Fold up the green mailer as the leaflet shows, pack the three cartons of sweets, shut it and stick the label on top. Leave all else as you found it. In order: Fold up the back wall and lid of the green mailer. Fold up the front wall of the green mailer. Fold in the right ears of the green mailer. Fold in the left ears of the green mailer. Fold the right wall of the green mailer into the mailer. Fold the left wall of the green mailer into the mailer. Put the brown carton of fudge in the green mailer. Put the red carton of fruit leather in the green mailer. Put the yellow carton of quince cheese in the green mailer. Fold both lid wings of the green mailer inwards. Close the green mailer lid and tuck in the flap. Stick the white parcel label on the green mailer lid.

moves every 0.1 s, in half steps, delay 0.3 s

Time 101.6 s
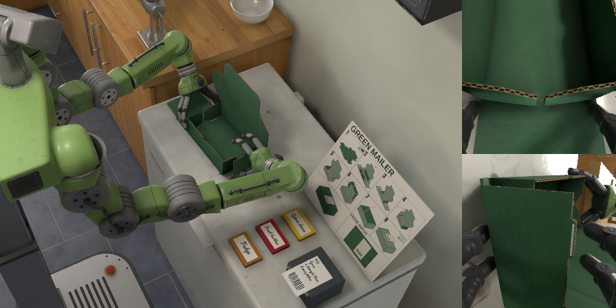C552 R523883552454552572472415544089t519446646i518552647m482552647r482446646e480841482 L491898601534573441415498448126t518576645i518423644m482430646r482560644e414848585

R485490525r500504501
R489494518t500504501
Rt499505501r500505501
hold
Rt500506501r500506501
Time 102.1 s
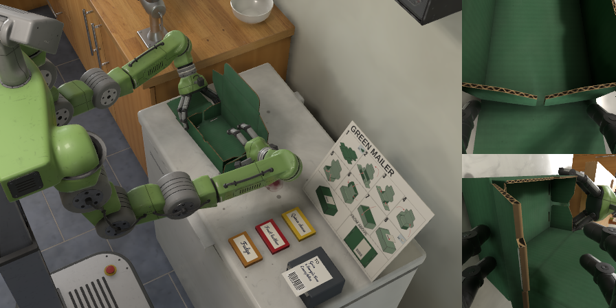C552 R519879558454554571470416545090t519445646i518552647m482552647r482445646e476841485 L491898601535573441415498448126t518575645i518423644m482430646r482560644e414848585

R498500504500500503500t500502501i500504500m500504500r500502501
R503498506498500510500t500499501i500506500m500506500r500499501
R505498509495500518500t500498500r500498500
R508500509493502522500t500499500r500499500
R510500507493502522500
R510500507495502524500t500502500r500500501
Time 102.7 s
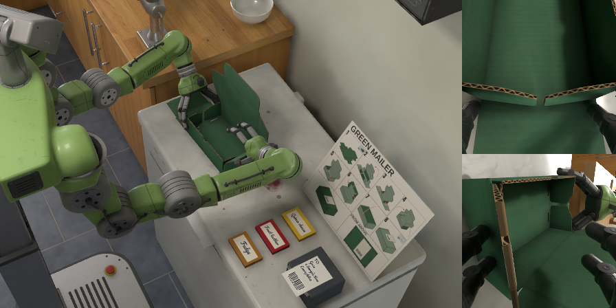C552 R520879558452553570474415547097t518443647i518556647m482556647r482444647e480838486 L491898601535573441415498448126t518575645i518423644m482430646r482560644e414848585

R510500507495500524500t500503500
R508500506493500522500t500504500
R507500507494502520500t500505500r500501500
R503500506495502513500m500501500
hold
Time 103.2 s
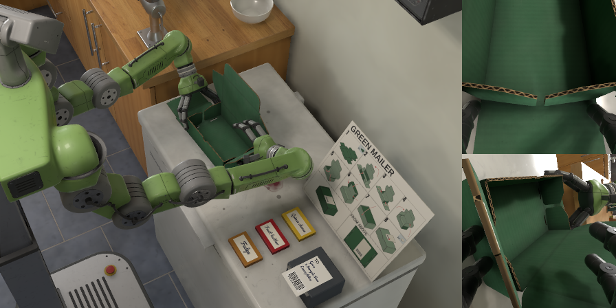C552 R522878559442546567492415552102t518440646i518557647m482557647r482441647e490830490 L491898601535573441415498448126t518575645i518423644m482430646r482560644e414848585

Rt500505501
R499500501501500501500
R500500500m500501499r500501500
hold
R500500500501500499500
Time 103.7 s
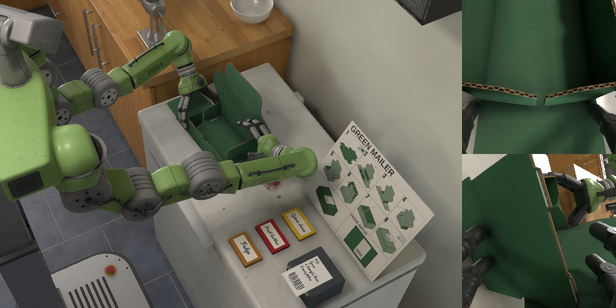C552 R523878560439544566499416554099t518443646i518557647m482558647r482442647e493828491 L491898601535573441415498448126t518575645i518423644m482430646r482560644e414848585

R495500494514502492500r500499500e477538483
R491498487529504484500e455570468
R487496482535504479500t500501501e450576464
R487496482538502482500m500499501e459564467 Le492516491
R494500481538502494500t501498500
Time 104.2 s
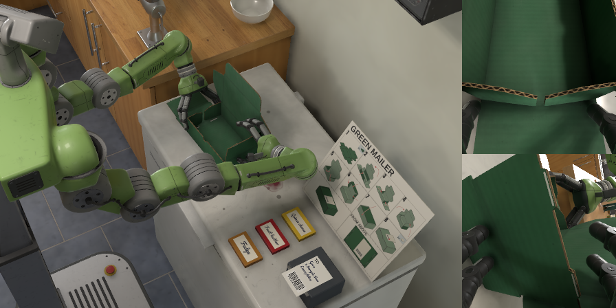C552 R522878559442541570496412548097t518445647i518557647m482559646r482442647e488836487 L491898601535573441415498448126t518576645i518423644m482430646r482560644e414848585

R501504483538502506500
R506506483538502514500t501498500
R511506485537500520500t500498500
R509504489528500518500r500501500
R505502493518500513500t499498499
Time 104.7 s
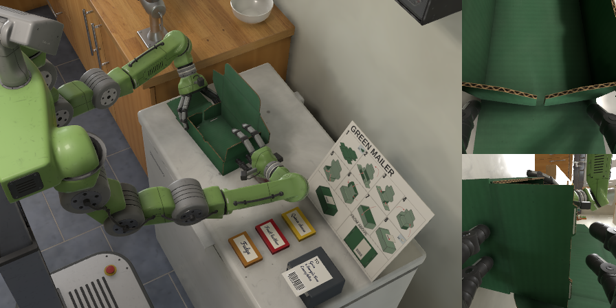C552 R521877554446519582490402516098t519444647i518557647m482558647r482441647e485845481 L491898601535573441415498448126t518575645i518423644m482430646r482560644e414848585

R502502496514500509500
R503502497514500509500
R502500496512500508500
R497498497507500505500r500503501e493520495
R497498500503500503500
